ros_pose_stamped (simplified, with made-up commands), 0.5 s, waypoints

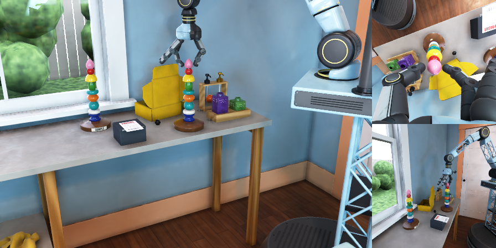R 702 -2 321, 1 -1 -100, 84 55 0, 41, tips 0 -33 176, 30 125 157, 0 31 178, -30 123 159. Camera -100 1554 666, 44 -83 -35, -89 -46 -1
pose: {position: {x: 0.7021, y: -0.0022, z: 0.3207}, orientation: {x: 0.475, y: 0.880, z: 0.000, w: 0.006}}
gripper: {position: 0.0409}
thumb: {thumb_x: 0.0000, thumb_y: -0.0333, thumb_z: 0.1762}
index: {index_x: 0.0303, index_y: 0.1246, index_z: 0.1571}
middle: {middle_x: 0.0000, middle_y: 0.0309, middle_z: 0.1782}
ring: {ring_x: -0.0303, ring_y: 0.1226, ring_z: 0.1589}

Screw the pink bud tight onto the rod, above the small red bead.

pose: {position: {x: 0.7026, y: -0.0019, z: 0.3211}, orientation: {x: 0.022, y: 1.000, z: 0.002, w: 0.005}}
gripper: {position: 0.0411}
thumb: {thumb_x: 0.0000, thumb_y: -0.0344, thumb_z: 0.1761}
index: {index_x: 0.0303, index_y: 0.1245, index_z: 0.1572}
middle: {middle_x: 0.0000, middle_y: 0.0303, middle_z: 0.1781}
ring: {ring_x: -0.0303, ring_y: 0.1252, ring_z: 0.1564}
